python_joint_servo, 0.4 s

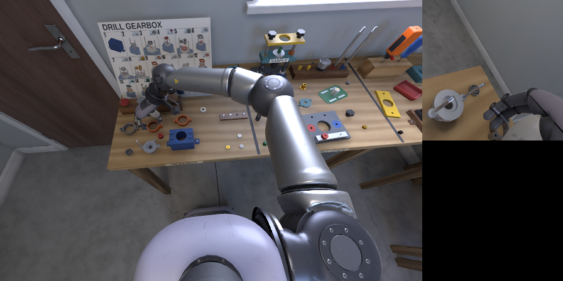R joints 91 7 79 73 123 53 129, 461 179 102, 0 0 -100, -25 97 -1, 37, tips 12 14 105, 20 65 105, 5 64 105, -8 34 55. Torso joints 810. Base. Head -6 63. Camera 114 -2 613, 45 -5 -89, -10 -99 0
arm.servo_j([1.584, 0.119, 1.371, 1.268, 2.139, 0.921, 2.245])
arm.gripper.move(0.037)
arm.move_thumb(0.012, 0.014, 0.105)
arm.move_index(0.020, 0.065, 0.105)
arm.move_middle(0.005, 0.064, 0.105)
arm.move_ring(-0.008, 0.034, 0.055)
torso.move(0.810)
base.move(0.000, 0.000, 0.000)
head.move(-0.100, 1.098)

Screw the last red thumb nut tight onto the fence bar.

arm.servo_j([1.584, 0.117, 1.371, 1.266, 2.139, 0.921, 2.245])
base.move(0.000, -0.001, 0.000)
head.move(-0.099, 1.096)
